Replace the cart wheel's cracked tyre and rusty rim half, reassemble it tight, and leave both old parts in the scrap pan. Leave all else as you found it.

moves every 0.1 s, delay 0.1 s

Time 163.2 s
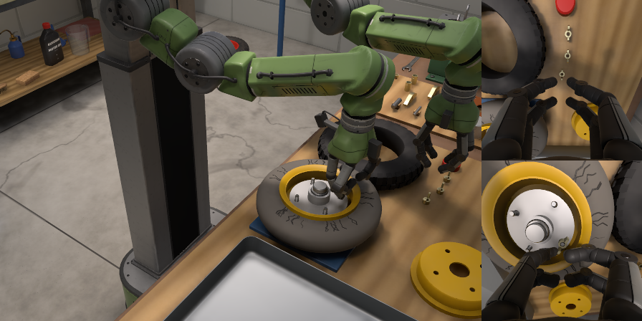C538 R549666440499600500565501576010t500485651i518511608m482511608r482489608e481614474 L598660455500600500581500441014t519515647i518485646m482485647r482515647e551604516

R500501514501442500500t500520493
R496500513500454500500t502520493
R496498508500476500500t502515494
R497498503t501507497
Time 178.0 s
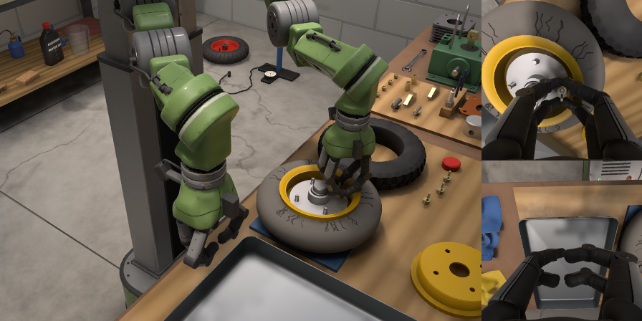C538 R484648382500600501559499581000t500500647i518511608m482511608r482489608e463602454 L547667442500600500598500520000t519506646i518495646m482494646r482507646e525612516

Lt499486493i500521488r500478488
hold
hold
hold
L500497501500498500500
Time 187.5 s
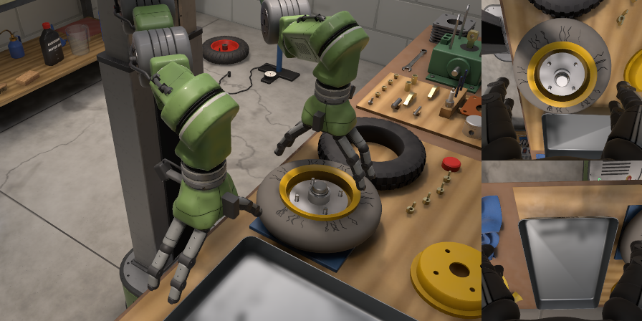C538 R484648382500600501559499581126t519399627i518602629m482603628r482400630e463602454 L536652441500600500581500441126t518595633i518406636m482407636r482594635e521610514

Lt500504494
Lt500502498
L500501501t500498502i500503502m500503502r500497502
L500510501t500495504i500506503m500506503r500494503
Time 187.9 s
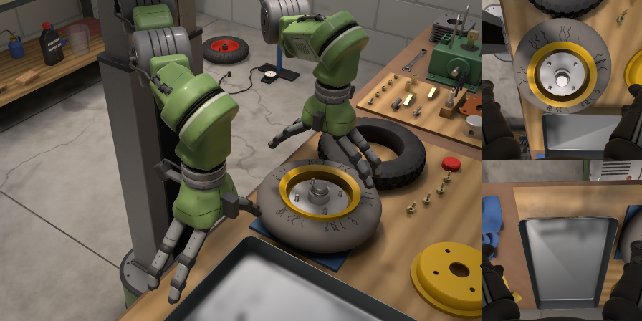C538 R484648382500600501559499581126t519399627i518602629m482603628r482400630e463602454 L536652441500600500581500441126t518600628i518398629m482398629r482602629e521610514

L500521501t500495503i500505503m500505503r500494503
L499529501t500496503i500504502m500504502r500496502
L499531501t500496503i500503502m500503502r500497502
L500527502t500499501i500501501m500501500r500501499e499504506
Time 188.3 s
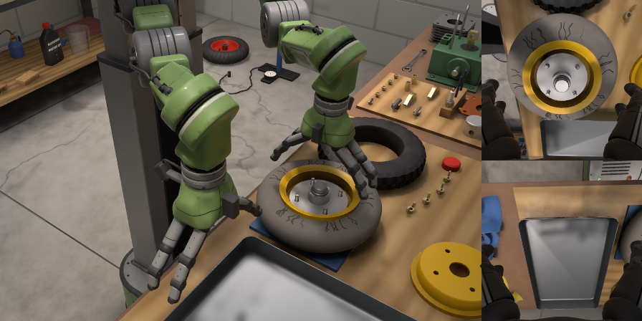C538 R484648382500600500559499581126t519399627i518602629m482603628r482400630e463602454 L536659440500600501581501441126t518596631i518403632m482404633r482594634e521613514

L500521502e499502505
L500511501m500499499e500501503
L499505502
Lm500498499r500502499
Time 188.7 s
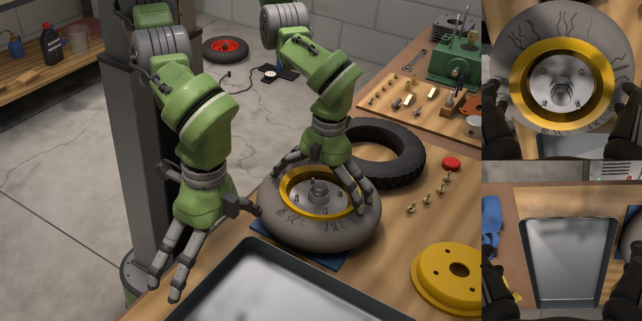C538 R484648382500600501559499581126t519399627i518602629m482603628r482400630e463601454 L536668441500600501581501441126t518594632i518404633m482407634r482593634e521614516

hold
Rt500503502i500497502m500497502r500503502 Lt500498502i500502501m500504503r500496503
Rt500509507i500490506m500490506r500510506 Lt500496504i500504502
Rt500512510i500487508m500487508r500513508 Li500504502m500505503
Rt500512510i500487508m500487508r500512508 Lt500495504i500504502m500503502r500497502
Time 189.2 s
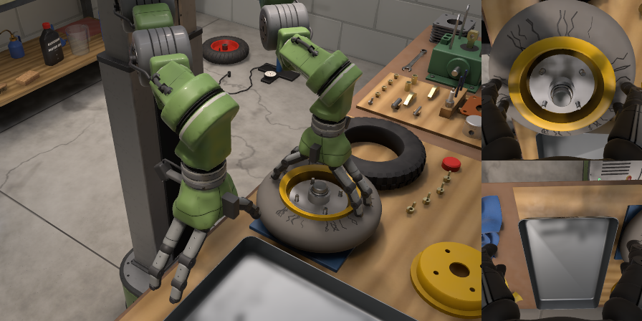C538 R484648382500600501559499581126t519405631i518596632m482597632r482405633e463601454 L536668440500600500581500441126t518592635i518407634m482409636r482591636e521615516

Rt500511508i500488508m500488508r500511507 Lt500494504i500504503m500506504r500494504
Rt500511507i500488508m500488508r500512508 Lt500495504i500506504r500494504
Rt500510506i500489507m500489507r500512507 Lt500495503i500505504m500505504r500494504
Rt500509505i500489506m500489506r500511505 Lt500496503i500505504m500505504r500495504
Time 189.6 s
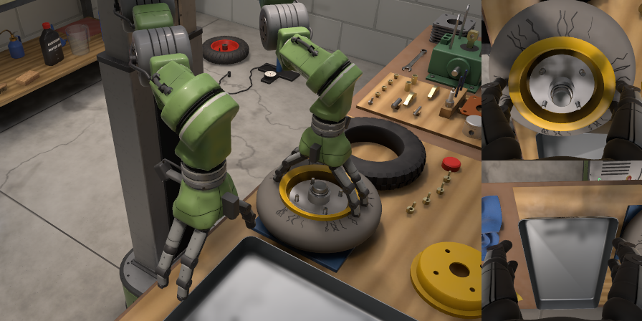C538 R484648382500600501559499581126t519419642i518582642m482582642r482419642e463601454 L536668440500600500581500441126t518586639i518412638m482414639r482586639e521615516

Rt500507504i500489504m500489504r500512503 Lt500495503i500505503m500501500r500495503
Rt500506502i500489502m500490502r500510501 Lt501500500i500506504r500498501
Rt500506501i500489501m500490501r500512501 Lt500491504i500516507m500518508r500483507
Rt500506500i500488500m500488500r500512500 Lt500479507i500533510m500536511r500465510
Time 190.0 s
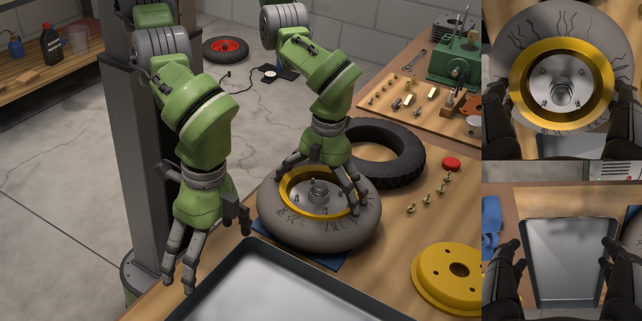C538 R484648382500600501559499581124t519428647i518568647m482569646r482433647e463601454 L536668440500600500581500441126t518585640i518415640m482415639r482585640e521614516

Rt500506500i500488500m500488500r500512500 Lt500469509i500548510m500551511r500450510
Rt500509500i500489500m500488500r500512500
Rt500510500i500488500m500488500r500511500 Lr500451510
Rt500509500i500495500m500495500r500505500 Lt499471508
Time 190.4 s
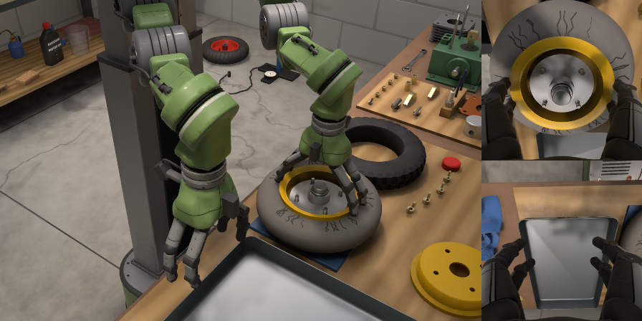C538 R484648382500600500559499581101t519438647i518555647m482555647r482447647e463601454 L536668440500600500581500441126t519583641i518417641m482417641r482583641e521614516

Rt500508500i500495500m500495500r500504500
Rt500509500i500496500m500496500r500502500
Ri500499500m500499500r500501500
Rt500505501i500487500m500487500r500513500
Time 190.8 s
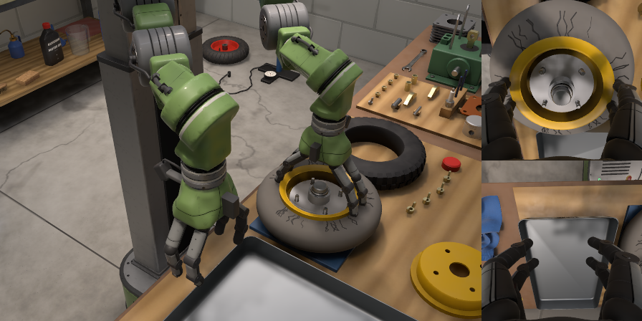C538 R484648382500600500559499581083t519449647i518548647m482548647r482452647e463601454 L536668440500600500581500441126t519583641i518417641m482417641r482583641e521614516

Rt500499500i500499500m500498500r500501500
Rt500500499i500497500m500497500r500503500
Rt500502499i500504500m500504500r500495500
Ri500503500
hold
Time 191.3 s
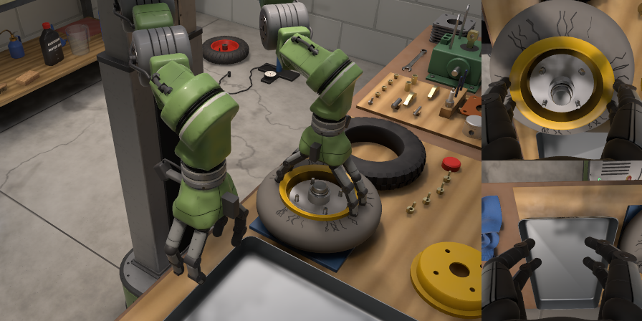C538 R484648382500600500559499581077t519452646i518545647m482545647r482456647e463601454 L536668440500600500581500441126t519583641i518417641m482417641r482583641e521614516

hold
hold
Lt498470508i501545509m501549509r501451509
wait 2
L500501502i501545510m501549510r501452510
L500497502i501545510m501550510r501452510
L500493502i501545510m501550510r501452510
L500489501i501545509m501549509r501451509
L500485501i501545509m501549509r501451509
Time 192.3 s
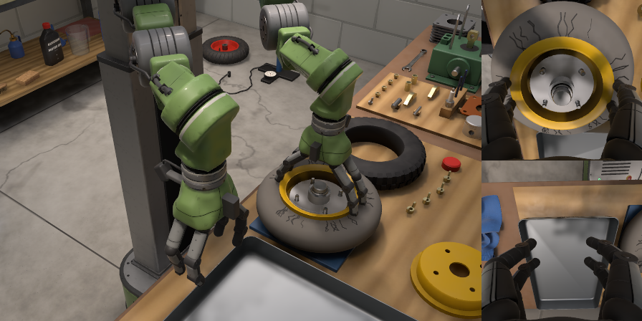C538 R484648382500600501559499581077t519453646i518546647m482546647r482454647e463601454 L536667441500600501581501441126t519583641i518417641m482417641r482583641e521614516

L499479501i501545509m501549509r501452509
L499475502i501545509m501549509r501451509
L501462502i501544509m501549509r501451509
R501500503 L503457506i501544509m501549509r501451509
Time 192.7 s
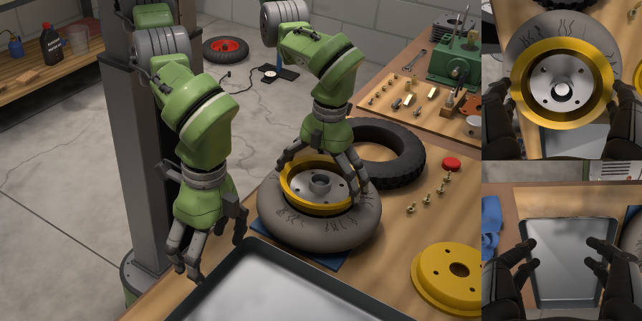C538 R484648382500600501559499581077t519453646i518546647m482546647r482454647e462601455 L536659441500600500581500441126t519583641i518417641m482417641r482583641e521612515

R506501511499503500500 L512463520i501544509m501549509r501451509
R513503522499505500500 L521477536i501544509m501549509r501451509
R521505534500507500500 L527489547i501544509m502549509r502451509
R527506543500509500500 L528495550i502544509m502549509r502451509
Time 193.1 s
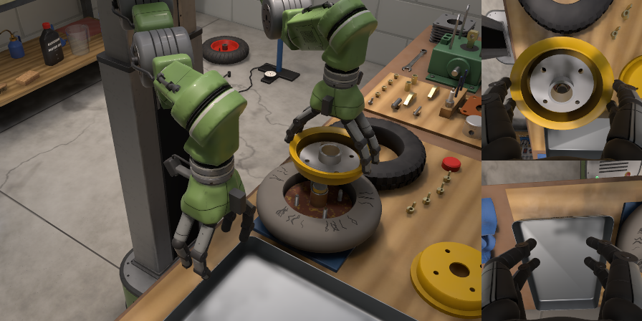C538 R488649387500600500562500578077t519453646i518546647m482546647r482454647e463603458 L542647450500600500581500441126t519583641i518417641m482417641r482582641e522609519

R530508547500511500500 L529499551i502544509m502549509r502451509
R530509548501511500500 L529499549i502544509m502549509r502451509
R530510548501512500500 L529500549i502544509m502549509r502451509
R530509547501511500500 L528500548i502544509m502549509r502451509
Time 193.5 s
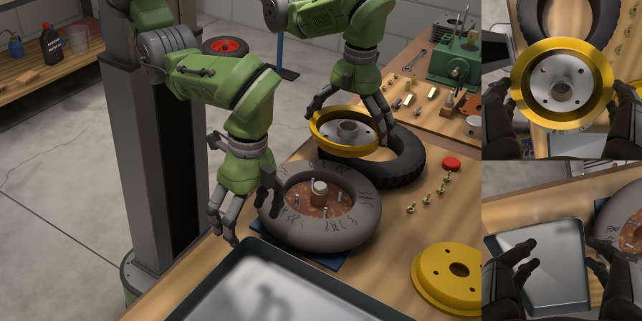C538 R500652406500600500573500568077t519453646i518546647m482546647r482454647e463608469 L554647470500600499581500441126t519583641i518417641m482417641r482582641e524612534

R529509545501511500500e497508519 L528500549i502544509m502549509r502451509
R527508542500510499500 L528499549i502544509m502549509r502451509
R522507535500508499500 L529499550i502544509m502549509r502451509
R516504526501505499500 L529500550i502544509m502549509r502451509
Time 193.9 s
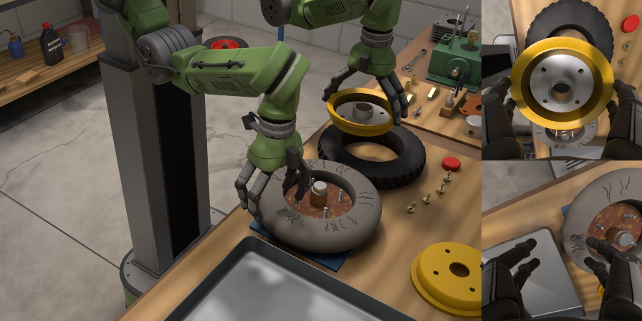C538 R512656423500600499583501556077t519453646i518546647m482546647r482454647e461612477 L565648489500600500581500441126t519583641i518417641m482417641r482582641e524613546

R508502513501503500500 L528499549i502544509m502549509r502451509
L528499548t498470508i502543509m502549509r502451509
R499500500 L528499548i502543509m502549509r502451509
L528500549i502543509m502549509r502451509
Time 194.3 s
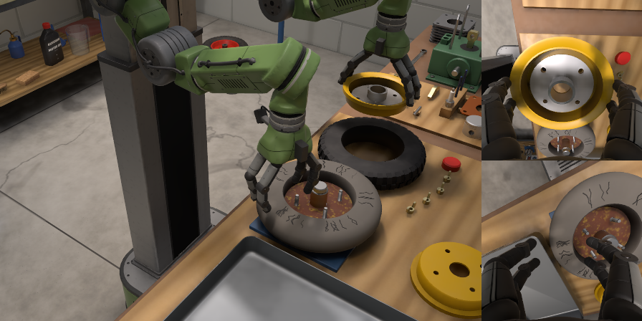C538 R516657428499600500585501553077t519453646i518546647m482546647r482454647e461614479 L578648508499600500581500441126t519583641i518417641m482417641r482582641e524613555

R499499501 L527499548i502543509m502550509r502451509
L528499549i502543509m502550509r502451509
L528499548i502543509m502550509r502451509
L528499548i502543509m502550509r502451509
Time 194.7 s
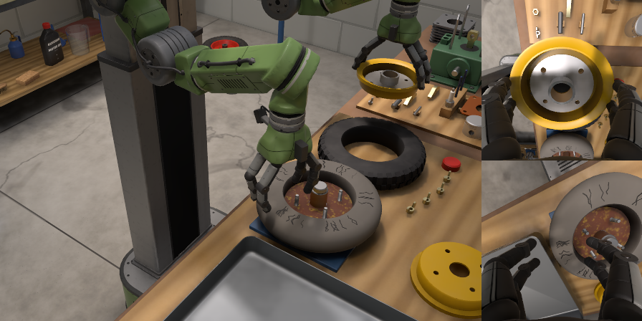C538 R516657428500600500585500553077t519453646i518546647m482546647r482454647e461614479 L590649528499600500581500441126t519583641i518417641m482417641r482582641e525614560

L526499545i502543509m502550509r502451509
L523498541i502543509m502550509r502451509
L518498533i502543509m502550509r502451509
L513497524i502543509m502550509r502451509
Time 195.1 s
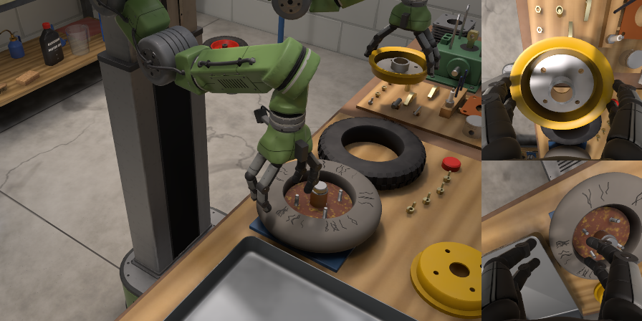C538 R516657428500600500585500553077t519453646i518546647m482546647r482454647e461614479 L600649546499600500581500441126t519583641i518417641m482417641r482582641e530614562

L507497513i502543509m502550509r502451509
Li502543509m502550509r502451509
Lt498469508i502543509m502550509r502451509
Li502543509m502550509r502451509
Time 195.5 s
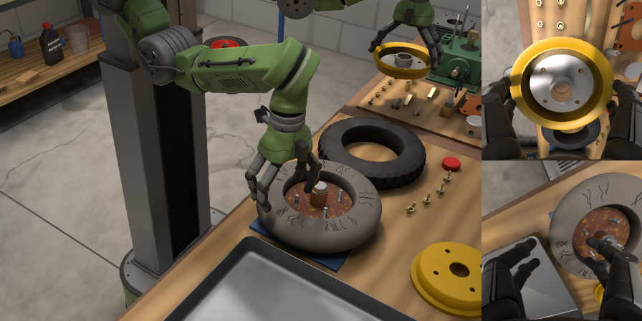C538 R516657428500600500585500553077t519453646i518546647m482546647r482454647e461614479 L603649550500600500581500441126t519583641i518417641m482417641r482582641e533614563

Li502543509m502550509r502451509
Li502543509m502550509r502451509
R498499500 Li502543509m502550509r502451509
R498500499 L498498499i502543509m502550509r502451509
R498500499 Li502543509m502550509r502451509
Li502543509m502550509r502451509
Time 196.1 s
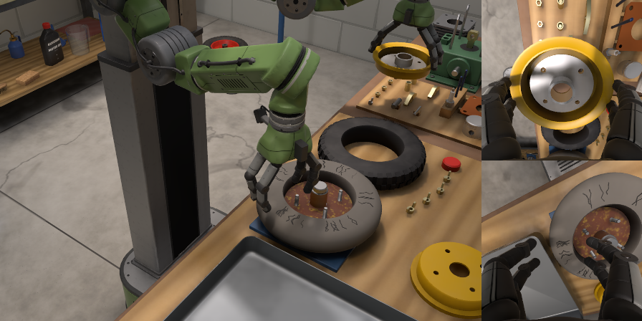C538 R516657428500600500585500553077t519453646i518546647m482546647r482454647e461614479 L603649550500600500581500441126t518582641i518417641m482417641r482582641e532614563

L499497500i502542509m502550509r502451509
Li502542509m502550509r502451509
R498505500 Li502542509m503550509r503451509
R498514500 Li503542509m503550509r503451509
R498523500 Li503542509m503550509r503451509
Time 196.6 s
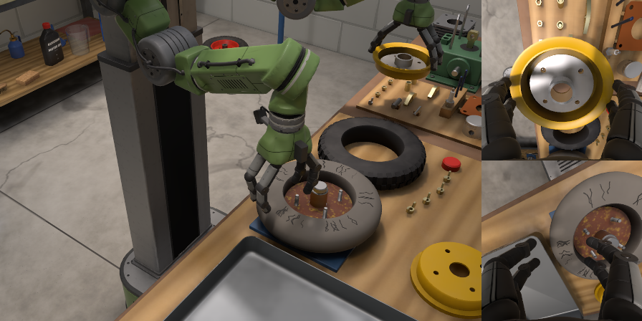C538 R516658428499600500585500553077t519453646i518546647m482546647r482454647e461614479 L603649550500600500581500441126t518582641i518417641m482417641r482582641e532614563

R499528500 Li503542509m503550509r503451509
R498527501 Li503542509m503550509r503451509
R498522500 Li503542509m503550509r503451509
R498516501 Li503542509m503550509r503451509
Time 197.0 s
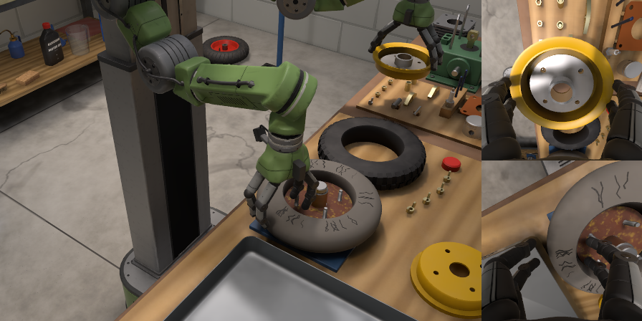C538 R515668428499600500585500553075t519453646i518544647m482546647r482454647e460619480 L603649550500600500581500441126t518582641i518417641m482417641r482582641e532614563

Ri500506500 Li503542509m503550509r503451509
Ri500509500 Lt497469508i503542509m503550509r503451509
Ri500510500 Li503542509m503550509r503451509
Ri500511500 Li503542509m503550509r503451509
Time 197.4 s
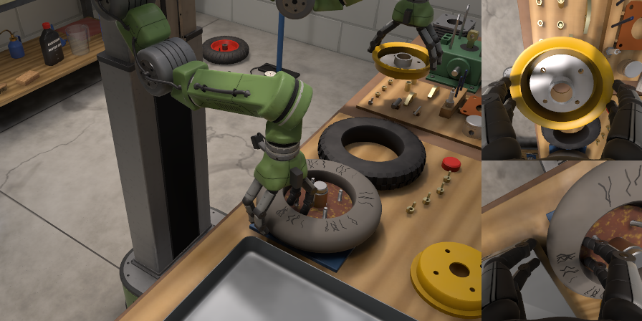C538 R515671427501600501585499553071t519453646i518540646m482546647r482454647e460620480 L603649550500600500581500441126t518582641i518417641m482417641r482582641e532614563

Rt500505500i500496501m500495500r500505500 Li503542509m503550509r503451509
Ri500495500 Li503542509m503550509r503451509
Rt500505500m500495500 Li503542509m503550509r503451509
Rt500505500i500501500m500495500r500505500 Li503542509m503550509r503451509
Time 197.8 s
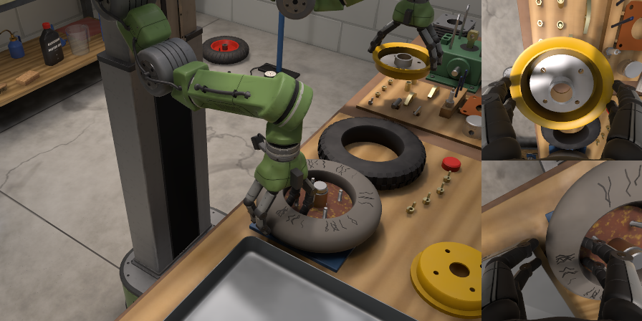C538 R515671427501600501585498553063t519457646i518536646m482542647r482458647e460620480 L603649550500600500581500441126t518583641i518417641m482417641r482582641e533614563

Rt500505500m500495500r500505500 Li503542509m503550509r503451509
Rt500505500m500495500r500505500 Li503542509m503550509r503451509
Rt500505500m500495500r500505500 L499497500i503542509m503550509r503451509
Rt500505500m500495500r500505500 Li503542509m503550509r503451509
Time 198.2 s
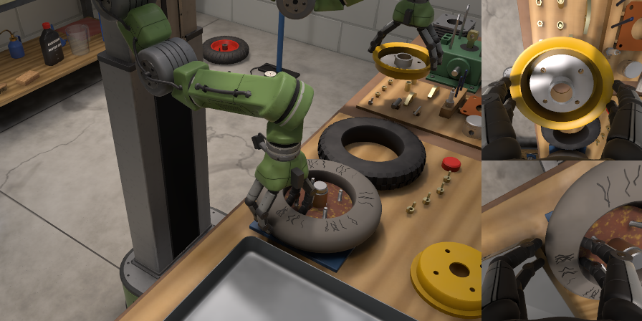C538 R515671427501600501585499553057t519463647i518536646m482537647r482463647e460620480 L603649550500600500581500441126t518583641i518417641m482417641r482582641e532614563

Rt500505500m500495500r500505500 Li503542509m503550509r503451509
Rt500505500m500500499r500505500 Li503542509m503550509r503451509
Rt500505500m500501500r500505500 Li503542509m503550509r503451509
Rt500505500r500505500 Li503542509m503550509r503451509
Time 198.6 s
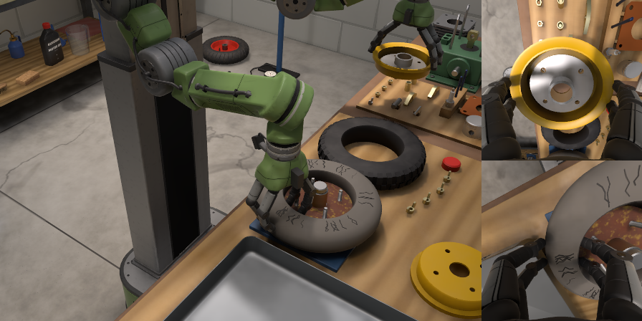C538 R515671427501600501585499553051t519469647i518536646m482536646r482468647e460620480 L603649550500600500581500441126t518583641i518417641m482417641r482582641e533614563

Rt500501500i500500501m500499500r500501500 Li503542509m503550509r503451509
Rt500517495i500473494m500473493r500525492 Li503541509m503550509r503451509
R499504502499500501500t500533485i500450478m500450477r500546476 Li503541509m503550509r503451509
Rt500545475i500438462m500439462r500558460 Li503541509m503550509r503451509
R499501502i500441463 Li503541509m503550509r503451509
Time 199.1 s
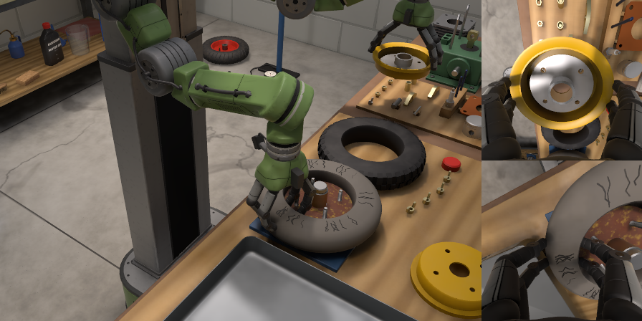C538 R515671427501600501585499553045t519472646i518533646m482533646r482472646e460620480 L603649550500600500581500441126t518582641i518417641m482417641r482582641e532614563

R499495503t500543476r500556462 Li503541509m503550509r503451509
R500487503 Li503541509m503550509r503451509
R500476503m500441463 Li503541509m503550509r503451509
R501464501 Li503541509m503550509r503451509
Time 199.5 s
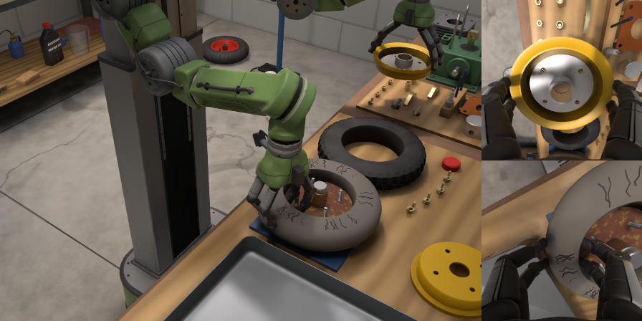C538 R515669428499600500585501553044t519473645i518533646m482533646r482473646e460620480 L603649549500600500581500441126t518582641i518417641m482417641r482582641e532614563

R500453500 Li503541509m503551509r503451509
R500450492501504498500 Li502541509m503551509r503451509
R500461481501510498500 Li502541509m503551509r503451509
R500478470501516498500e513485481 Li502541509m502551509r502451509
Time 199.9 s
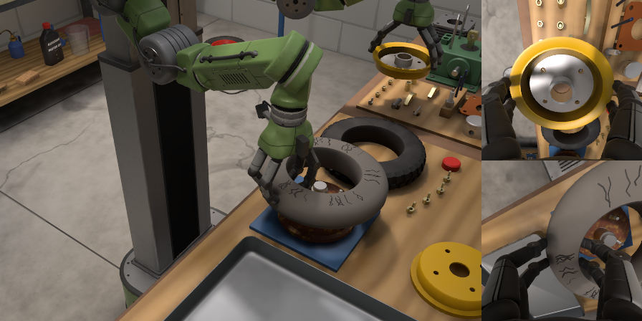C538 R516652426498600499587502550044t519473645i518533646m482533646r482473646e462613479 L603649550500600500581500441126t518582641i518417641m482417641r482582641e532614563

R500491463501519498500e513491478 Li502541509m502551509r502451509
R499496460501520497500e514495475 Li502541509m502551509r502451509
R499497460501521497500e513498473 Li502541509m502551509r502451509
R499497461500521497500e513498472 Li502541509m502551509r502451509
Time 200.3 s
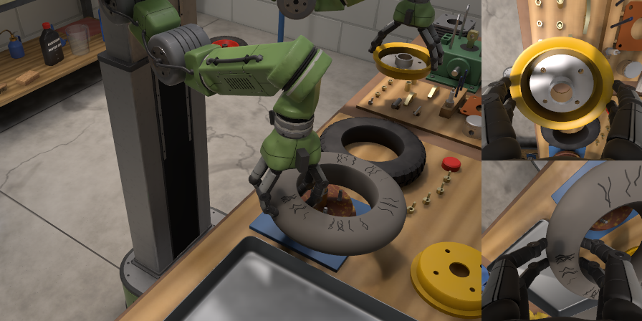C538 R516650411498600500597502526044t519473645i518533646m482533646r482473646e468608470 L603649550500600500581500441126t518583641i518417641m482417641r482582641e532614563

R499497461500521497500 Li502541509m502551509r502451509
R498498461500521497500 Lt498469508i502541509m502551509r502451509
R499500460499521497500 Li502541509m502551509r502451509
R499505461499520497500 Li502541509m502551509r502451509
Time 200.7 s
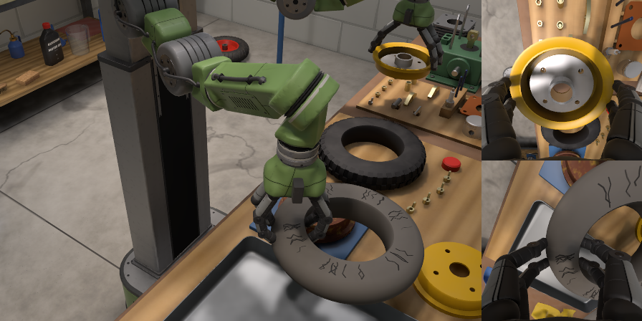C538 R516651395497600501600503496044t519473645i518533646m482533646r482473646e474607458 L603649550500600500581500441126t518582641i518417641m482417641r482582641e532614563

R499510460499520497500 Li502541509m502551509r502451509
R499512460499521497500 Li502541509m502551509r502451509
R499513461499521497500 Li502541509m502551509r502451509
R499513462498520497500t499541477i500440462 Li502541509m502551509r502451509
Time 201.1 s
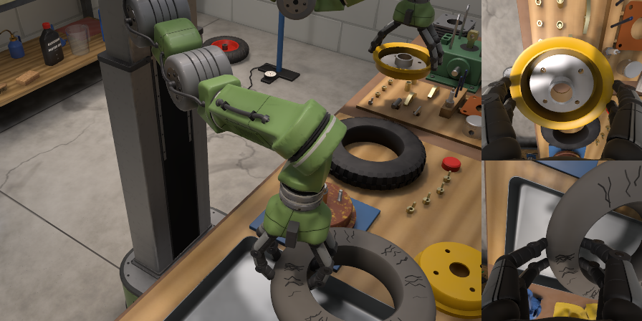C538 R516657379497600502594503467044t519473645i518533646m482533646r482473646e478607445 L603649550500600500581500441126t518582641i518417641m482417641r482582641e532614563

R499513464498519497500 Li502541509m502551509r502451509
R500510468497516497500 Li502541509m502551509r502451509
R500506476497513497500 Li502541509m502551509r502451509
R499502485497508497500 Li502541509m502551509r502451509
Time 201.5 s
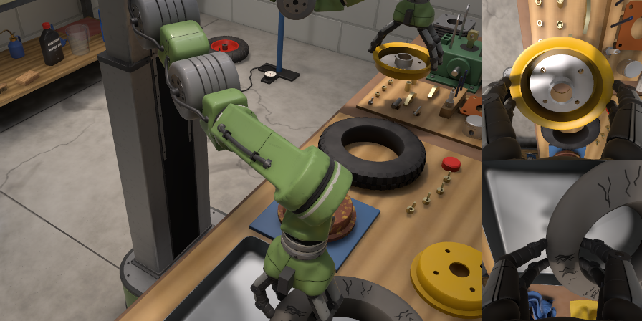C538 R516663365497600502584504445044t518473645i518533646m482533646r482473646e481604433 L603649549500600500581500441126t518582641i518417641m482417641r482582641e532614563

Li502541509m502551509r502451509
R500496499498501497500 Li502541509m502551509r502451509
R500495501498500497500 Li502541509m502551509r502451509
Li502541509m502551509r502451509
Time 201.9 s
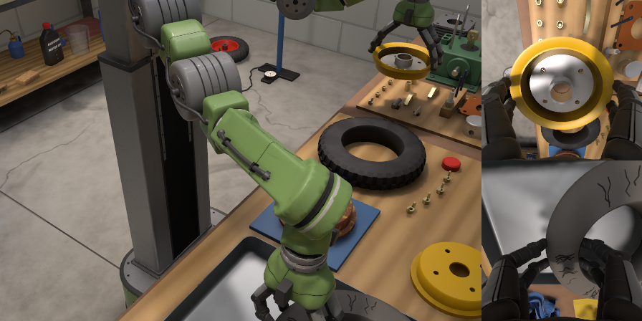C538 R516664362498600502580503440044t518473645i518533646m482533646r482473646e481602430 L603649550500600500581500441126t518582641i518417641m482417641r482582641e532614563

Li502541509m502551509r502451509
Li502541509m502551509r502451509
Li502540509m502551509r502451509
Li502540509m502551509r502451509
R499499501 Li502540509m502551509r502451509
R499505501 Li502540509m502551509r502451509
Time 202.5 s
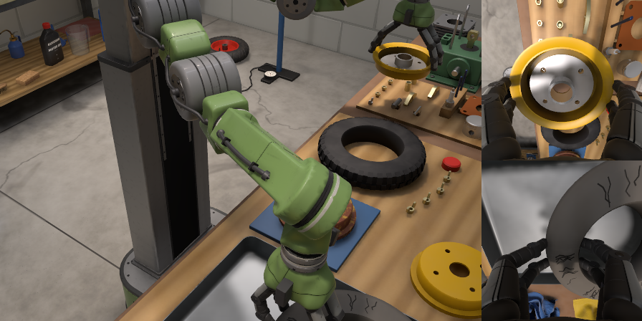C538 R516664362498600501580503441044t518473645i518533646m482533646r482473646e481602430 L603649550500600500581500441126t518582641i518417641m482417641r482582641e532614563

R499511501 Li502540509m502551509r502451509
R499513501 Li502540509m502551509r502451509
R499512501 Li502540509m502551509r502451509
R499511501 Li502540509m502551509r502451509
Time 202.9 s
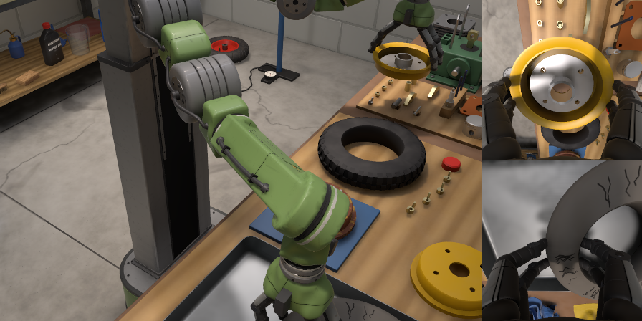C538 R516670362498600502581503441044t518473645i518533646m482533646r482473646e481603430 L603649550500600500581500441126t518582641i518417641m482417641r482582641e532614563

R499511501 Li502540509m502551509r502451509
R499512501 Li502540509m502551509r502451509
R499511501 Li502540509m502551509r502451509
R499509501 Li502540509m502551509r502451509
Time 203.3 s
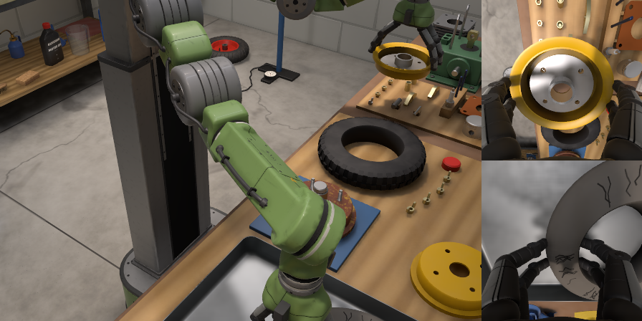C538 R516676361498600501581502441044t518473645i518533646m482533646r482473646e482604430 L603649550500600500581500441126t518582641i518417641m482417641r482582641e532614563

R499508502 Li502540509m502551509r502451509
Li502540509m502551509r502451509
Li502540509m502551509r502451509
Li502540509m502551509r502451509
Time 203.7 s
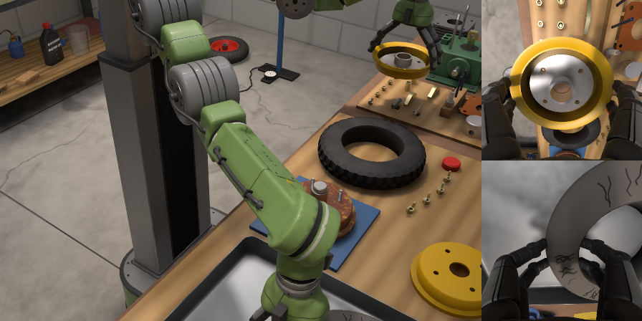C538 R516677361500600500580500441044t518473645i518533645m482533646r482472646e481605430 L603649550500600500581500441126t518582641i518417641m482417641r482582641e532614563

Li502540509m502551509r502451509
R499508502t500523492i500465488m500465488r500533487 Li502540509m502551509r502451509
R499507502t500501500i500499500m500499500r500501500 Li502540509m502551509r502451509
Rt500499500i500501500m500501500r500500501 Li502540509m502551509r502451509
R499506502t500499500i500501500m500501500r500499500 Li502540509m502551509r502451509
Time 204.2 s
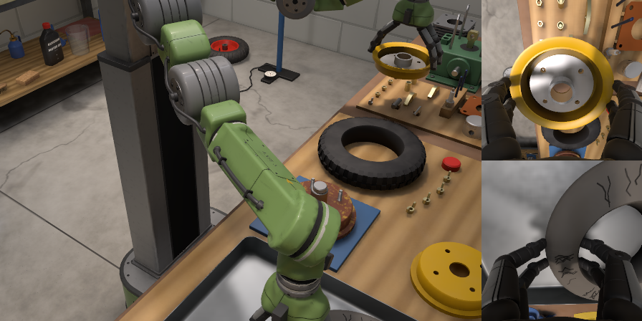C538 R516677361500600499580500441046t518471645i518533646m482533646r482471646e481605430 L603649550500600500581500441126t518582641i518417641m482417641r482582641e532614563

R498499502t500499500i500502500m500502500 Li502540509m502551509r502451509
R498488503t500499500i500502500m500502500r500499500 Li502540509m502551509r502451509
R499472503t500491500i500509500m500509500r500490500 Li502540509m502551509r502451509
R500455504t500485501i500514501m500513501r500484501 Li502540509m502551509r502451509
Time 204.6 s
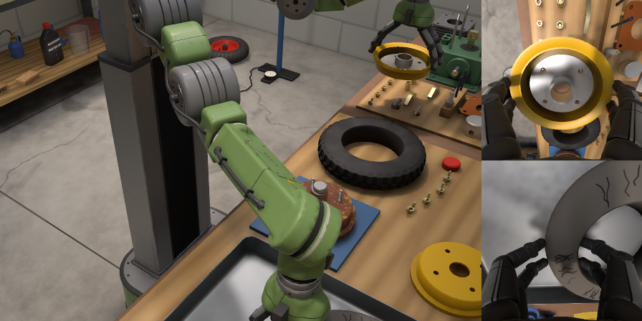C538 R516676361500600500581500441051t518469646i518536646m482536646r482469646e481606430 L603649550500600500581500441126t518582641i518417641m482417641r482582641e532614563

R502453516500493500500t500481501i500518501m500517501r500481501 Li502540509m502551509r502451509
R507462536500481500500t500481500i500518500m500518500r500481500 Li502540509m502551509r502451509
R511478554501470501500t500482500i500518500m500518500r500482500 Li502540509m502551509r502451509
R514491563501465501500t500483500i500518500m500519499r500481499 Li502540509m502551509r502451509
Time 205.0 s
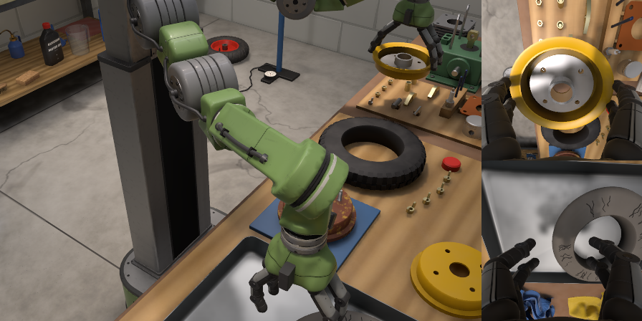C538 R517659367501600499587499450088t518449647i518553647m482553647r482450647e480606436 L603649550500600500581500441126t518582641i518417641m482417641r482582641e532614563

R515500566501463501500t500484500i500519498m500519498r500481499 Li502540509m502551509r502451509
R515503567501462501500t500483497i500518495m500518495r500481496 Li502540509m502551509r502451509
R515503567501462501500t500486496i500512495r500486496 Li502540509m502551509r502451509
R515503567501462501500t500491496i500506497m500506497 Li502540509m502551509r502451509
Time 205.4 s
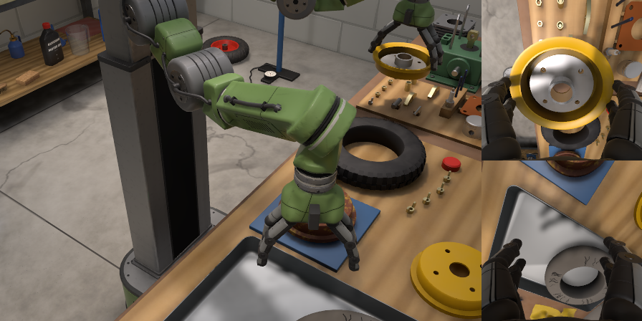C538 R524657393500600498600500498126t518427646i518576645m482576645r482426646e478612454 L603649550500600500581500441126t518582641i518417641m482417641r482582641e532614563

R515504567502463501500m500502499r500497498e491502535 Li502540509m502551509r502451509
R514504566502463501500t500499499e490499532 Li502540509m502551509r502451509e501499500
R514503563501464501500 Li502540509m502551509r502451509
R512503557501467501500 Li502540509m502551509r502451509
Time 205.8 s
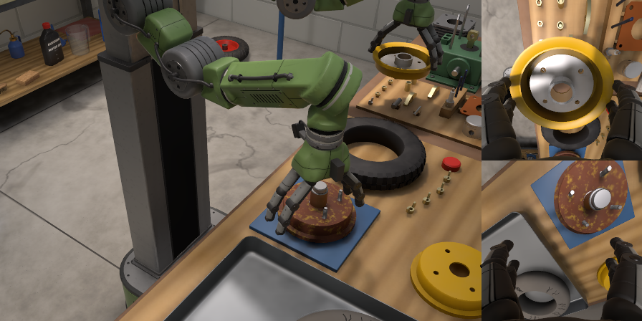C538 R531658419500600499588501548126t518418642i518582642m482582642r482419643e474614469 L603649550500600500581500441126t518582641i518417641m482417641r482582641e532614563

R509502546501473501500 Li502540509m502551509r502451509
R506502534501480501500 Li502540509m502551509r502452509
R503502522501488500500 Lt499468508i502540509m502551509r502452509
R501500510 Li502540509m502551509r502452509
